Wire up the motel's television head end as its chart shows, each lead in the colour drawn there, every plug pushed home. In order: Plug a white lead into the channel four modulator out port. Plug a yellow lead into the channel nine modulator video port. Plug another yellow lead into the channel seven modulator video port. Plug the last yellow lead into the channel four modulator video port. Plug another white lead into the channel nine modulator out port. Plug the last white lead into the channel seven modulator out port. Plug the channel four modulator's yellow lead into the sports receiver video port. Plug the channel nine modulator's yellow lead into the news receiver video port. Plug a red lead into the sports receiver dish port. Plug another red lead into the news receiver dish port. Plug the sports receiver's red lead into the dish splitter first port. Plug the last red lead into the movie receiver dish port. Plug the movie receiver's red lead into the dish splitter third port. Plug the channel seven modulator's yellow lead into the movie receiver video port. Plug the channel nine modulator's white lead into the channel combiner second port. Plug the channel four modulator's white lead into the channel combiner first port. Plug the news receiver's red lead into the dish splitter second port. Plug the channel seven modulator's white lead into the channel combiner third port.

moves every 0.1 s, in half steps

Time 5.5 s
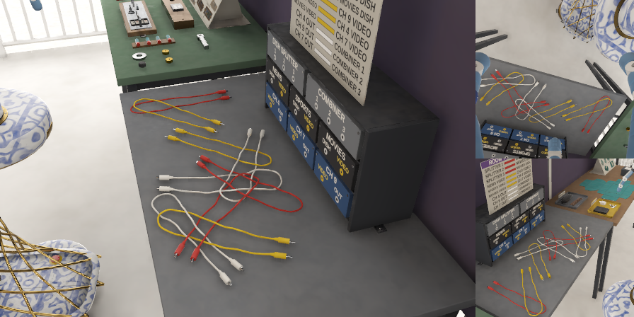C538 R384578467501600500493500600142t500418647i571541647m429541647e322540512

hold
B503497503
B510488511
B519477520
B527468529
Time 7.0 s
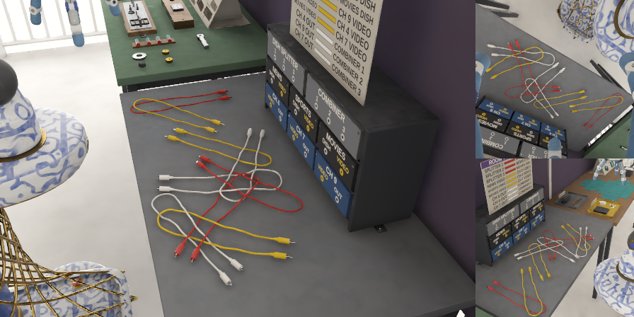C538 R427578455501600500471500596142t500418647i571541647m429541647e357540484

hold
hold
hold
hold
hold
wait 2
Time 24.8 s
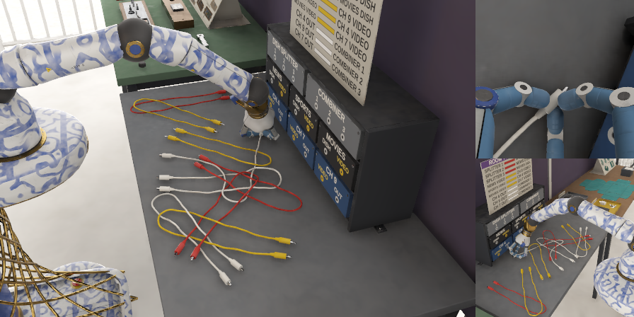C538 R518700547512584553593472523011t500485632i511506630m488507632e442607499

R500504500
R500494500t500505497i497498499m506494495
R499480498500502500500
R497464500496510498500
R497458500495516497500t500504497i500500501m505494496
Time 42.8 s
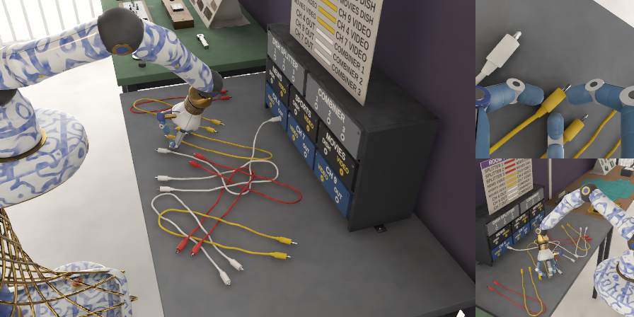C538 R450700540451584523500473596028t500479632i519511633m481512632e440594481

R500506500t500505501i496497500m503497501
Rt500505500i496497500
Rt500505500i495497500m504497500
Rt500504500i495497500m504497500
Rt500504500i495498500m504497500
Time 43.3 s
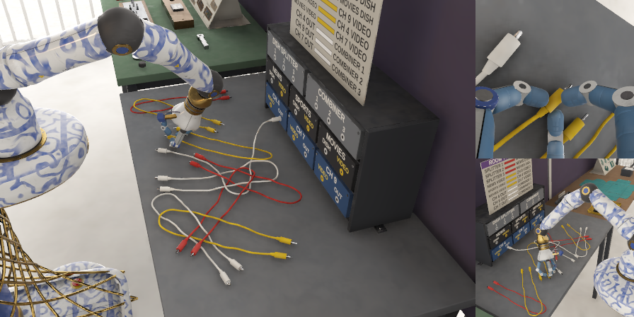C538 R450700540451584523500473596016t500485633i514508633m486509633e440594481

Rt500504500i499500500m504497500
Rt500500499i498499499m501498499
Rt500502497i495496496m504497496
hold
Rt500502498i495497497
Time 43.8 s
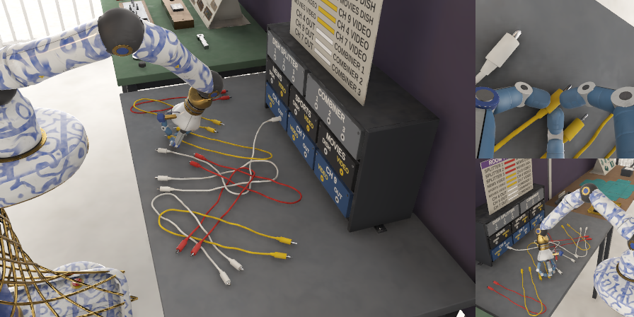C538 R450700540451584523500473596012t500486632i512507631m488508632e440595481

Ri497498499
R499504498t500503498m504496497
Rt500504498i498499500m505496496
hold
R500506500t500505497i497498500m506494495
R500502500i496498499m507494494
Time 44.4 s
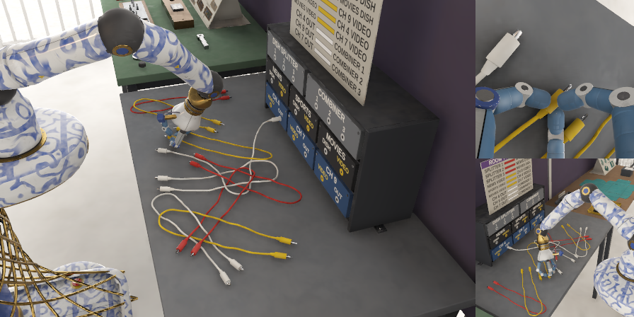C538 R450700540451584523500473596011t500486632i510506630m488508632e440595481

R500490497t500506496m508493493
R502474496
R506458492496506498500t500505497i498499501m507493495
R509450489495510497500t500504497i501500502m505494495
R506466492496506498500i501501502
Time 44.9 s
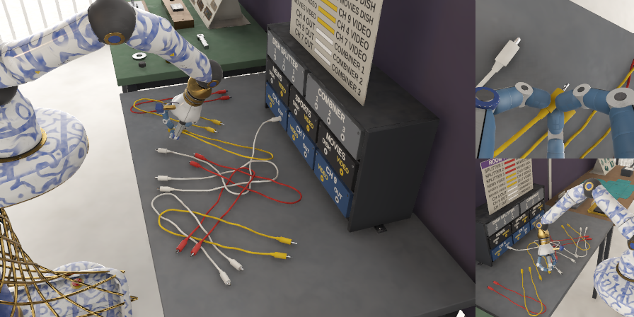C538 R451691538454585523504475597009t500486632i509505630m489508632e437588479

Rm505494495
Rm505493495
hold
R500494497499502498500
R511468485492514496500
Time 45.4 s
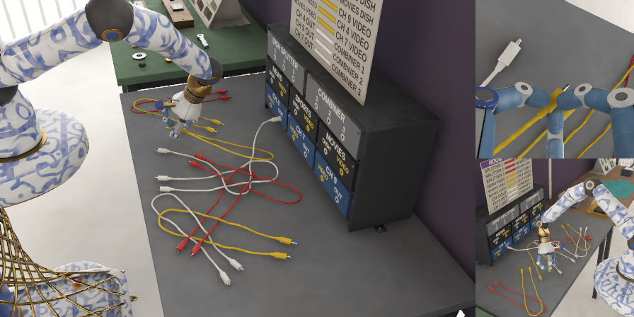C538 R452690537454586523506477597010t500486632i509506631m488507632e436586479

R524438472482526494500
R532422460477536491500t500506496i500500501m506493494
R537422454473544489500i499499500m506492493
R539428450473550489500t500507495i498498500m507491492
R540440448477552488500m508491492
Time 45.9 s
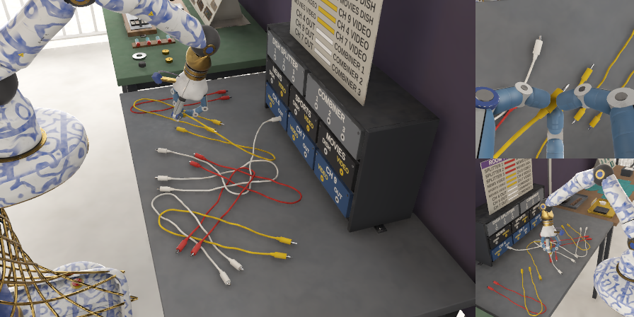C538 R462670525471594518543496590010t500486632i509505631m488507632e423568480

R545452444480554485500
R545464442482558484500
R547474440486562480500
R547482440489564478500
R545488439489568475500
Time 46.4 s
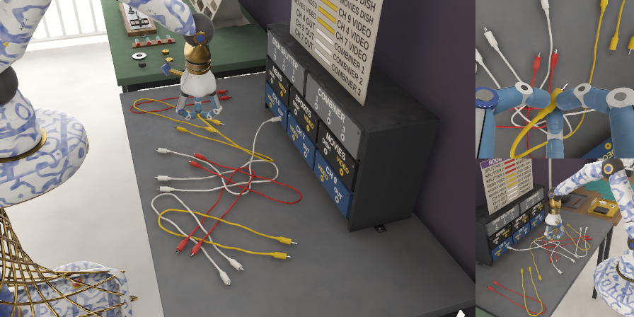C538 R475663509497599514585495552010t500486632i509505631m488507632e413558480

R547494437488570471500
R547498437489570468500
R545502439489568468500
R545506439489568468500i499499500
R547508440489564468500
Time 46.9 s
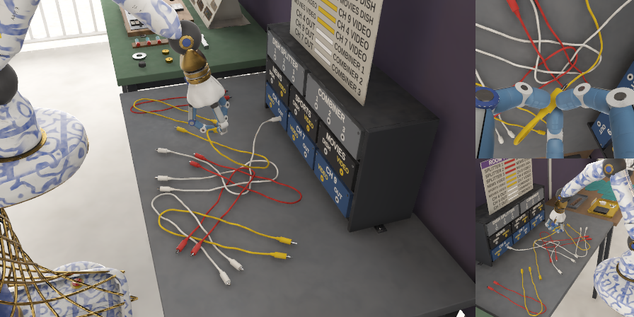C538 R489663492530595496595470492010t500486632i509505631m488507632e407554486

R551512442490558469500
R555516444494552471500
R559522446503544472500
R563528450510536471500i500500501m508490491
R568536456518528472500
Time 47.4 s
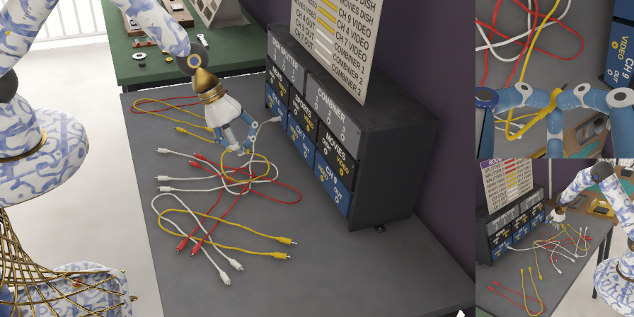C538 R505668477548586483573450453010t500486632i509505631m488507632e414560495

R576544466527520470500
R585554474539514465500
R591558484545506463500
R589558494546500464500e547586354
R582552505541494468500e536602356
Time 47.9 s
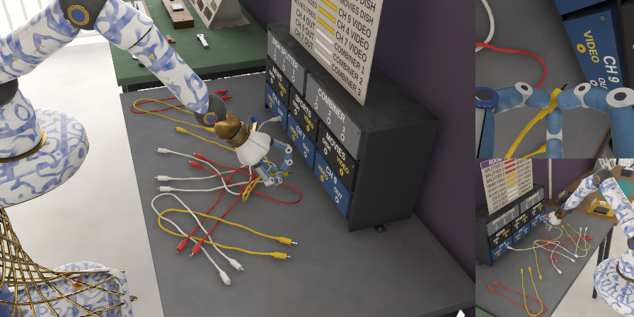C538 R529682473570571506553454429010t500486632i510505632m488506632e429577471

R570544512535488473500e522612364
R559536508526486478500
R543530508517490486500
R531524506509494492500
R515514506
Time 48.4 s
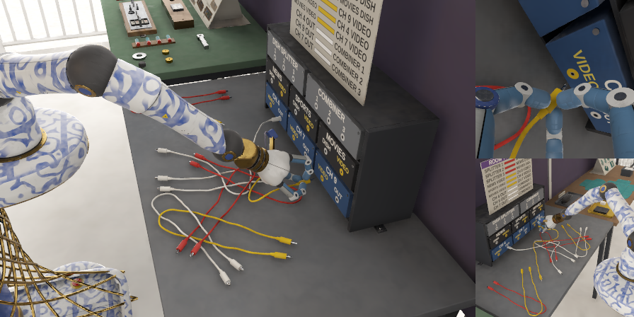C538 R542690475577560522553460425010t500486632i510505632m488506632e433600448

Rt500506496i500499500m507493493
Rt500505497i501500500m506494494
hold
hold
hold
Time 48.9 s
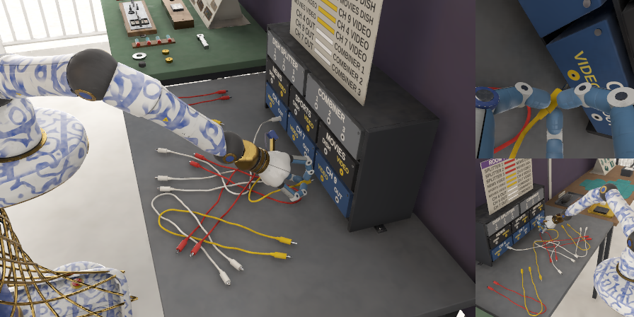C538 R542690475577559523553460425011t500486632i510505632m488507632e433602448

R501500502
hold
hold
hold
R507496505
R515494508
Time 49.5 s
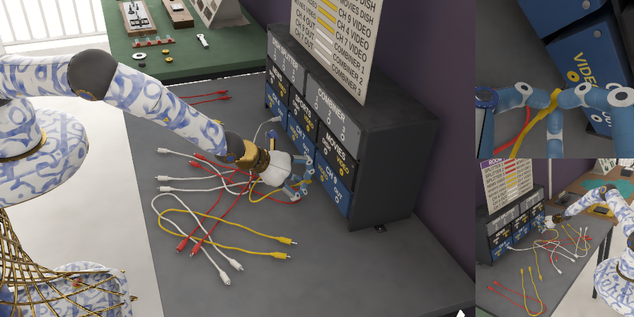C538 R543689476577559523553459425011t500486632i511505632m488507632e433602448

R516498507
R513500503
R510502499
R507504499
R507504499
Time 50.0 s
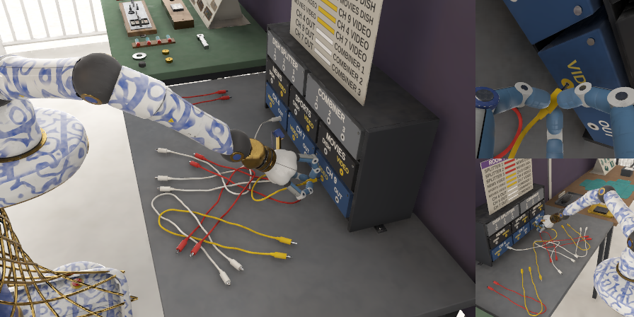C538 R547690477577559523553460425011t500486632i511505632m488507632e434605449

R504504499
R504504499
R506502498
R506504498
R506504498500500497500
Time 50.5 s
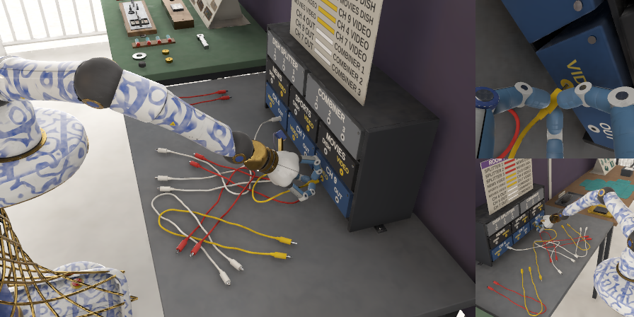C538 R548690476577559523553460425011t500486632i511505631m488507632e435607449

R506500501502502490500t500506496i499500500m507493493
R503498503506502482500t500507496i498500500m508492493
R503494503508500478500t500507495i497499499m508492492
R501494502506500476500i497499499m508492493
R501492504506500476500t500506496i494497495m508493494
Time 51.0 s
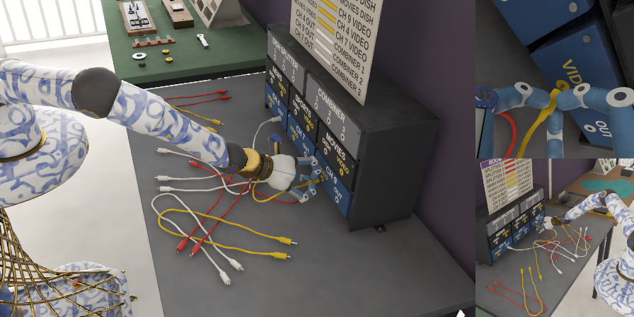C538 R548689477586546525546455423009t500486632i509504631m488507631e434611445

R501492504506500476500
R501492504506500476500t500506497i499500499m507493495
R501494504508500478500t500507496m508492494
R503496503
R507498502502498493500t500506496i497499498m508493493
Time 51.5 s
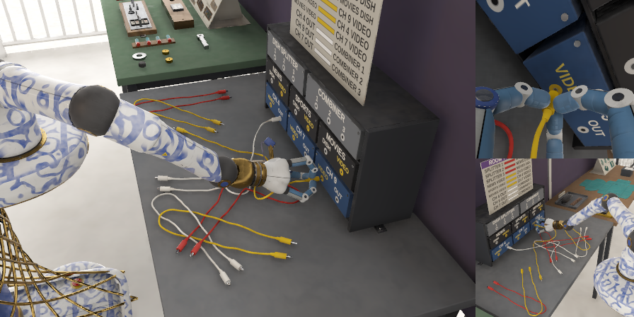C538 R548688477592529526538452421008t500486632i506504629m488507632e432617441

R508498504
R508500504i499499499
R508500504500500500500
R510502502
hold
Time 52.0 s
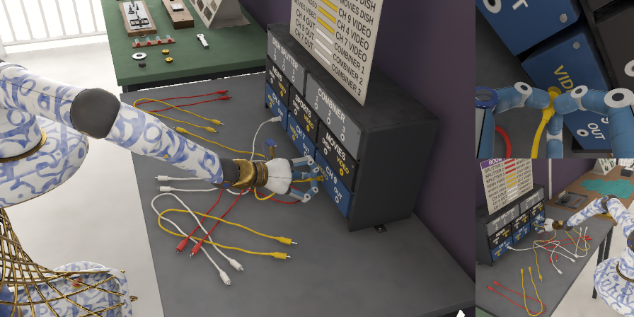C538 R549688477592528527538452421008t500486631i506504628m487507631e433619441

hold
hold
R504500502t500506497m507494495
R501500502t500503499m503497498
R494502499t500499500i501500500m500500501
R487504497i501501500m499500500
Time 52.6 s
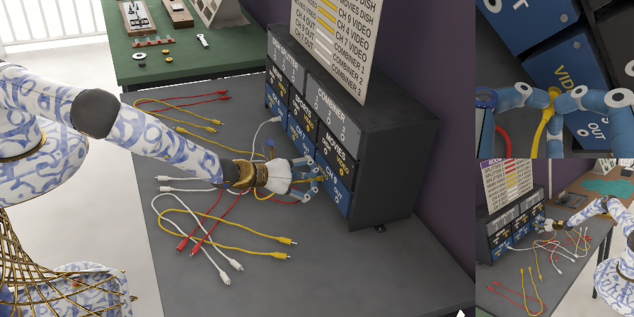C538 R549688477592527527537452421008t500486632i506503628m487507632e433619441

R486506496t500498500i502501500m498501500
R486504496t500501499i500501500m500499499
R489502496t500500499
R493502498t500501500
Ri503501501
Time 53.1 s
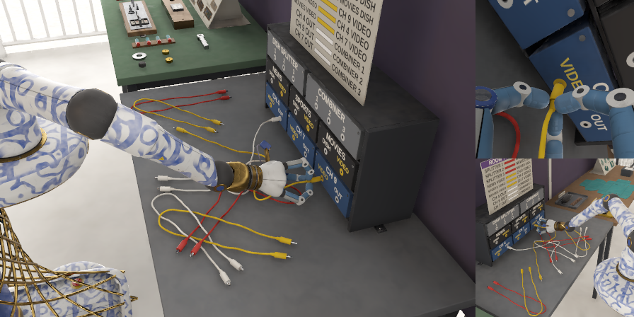C538 R546689476592527527537452421010t500485631i507505628m487507631e431618439

Rt500500501i504502502
Rt500502501i502501504m501500501
Rt500504501i500500504m503499501
Rt500504501
Rt500505501i497498501m504498501
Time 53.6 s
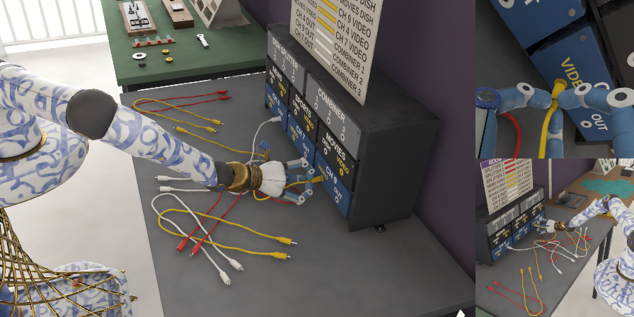C538 R546689476592527527538452421008t500488633i510506633m488507632e431618439

Rt500505500i500500499m504498500
R500500500t500502498i497498498m502499498
Rt500505495i492495493m507495493
Rt500510492i486492490m513492489
Rt500509494i488493492m511493492
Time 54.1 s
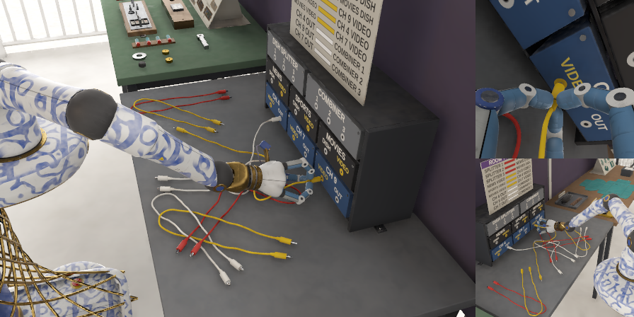C538 R546689476592527527538452421007t500489633i510505632m489506633e431618439

R501500502
R504498502
R510498502m512493492
R514498504t500510493i487492490m513493490
R515498506t500511492i486492489m515492489
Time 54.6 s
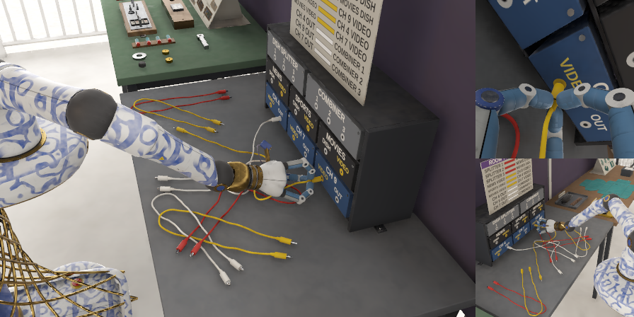C538 R546689476592528527538452421007t500489633i509506633m489506633e432618439

R518498506t500512492i485491488m515491488
R521498506i485491489
R522498508
R517500504
R515506503
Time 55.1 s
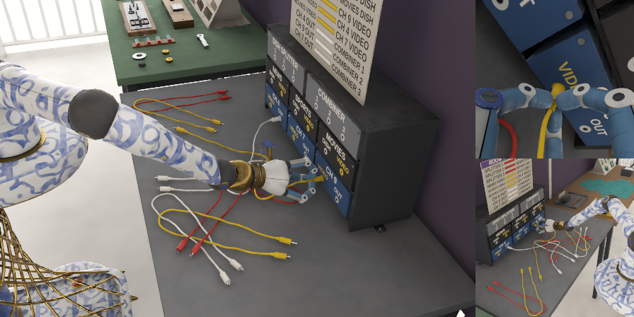C538 R548689477592528527538452421007t500489633i509505632m488506633e432619440

R513504503
R510502502
hold
R510502502
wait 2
Rt500506496i492496496m509496495
Rt500501500i499500500m501500500
Rt500499500i501500500m499500500
Rt500498500i502501500m498501500
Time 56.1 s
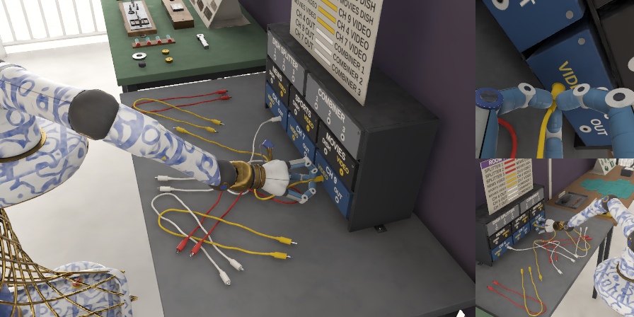C538 R548689477592527527538452421008t500489633i509505632m488506633e432619440

Rt500497500i502501500m497501500
Rt500496501i503502500m497502501
R503500500t500493500i505503500m495504500
Ri505503501
Rt500497500m499502500
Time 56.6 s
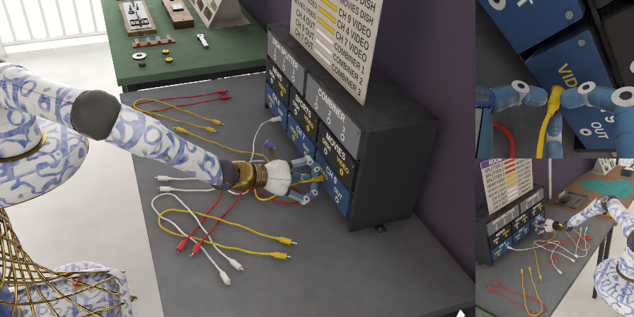C538 R549689477592527527538452421020t500481633i514508632m483509633e433620441

Rm501500500
R493496498t500497499i504502500m498501499
R481490495t500497499i504502500
R468480490
R460466486t500499500m499501500
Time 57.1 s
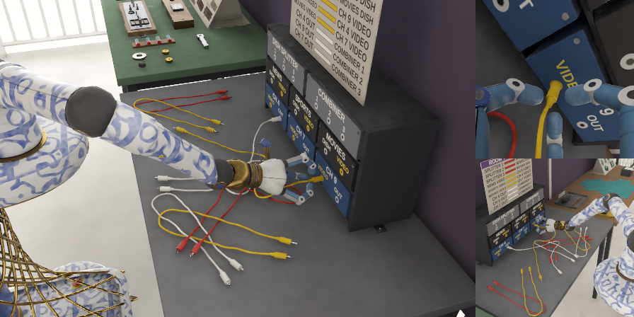C538 R545687476592527527537452421027t500478632i518510633m481510632e431616438

R452454480498500507500
R449444470497500518500
R446448451494506534500
R444464427491516549500
R447482411491526557500
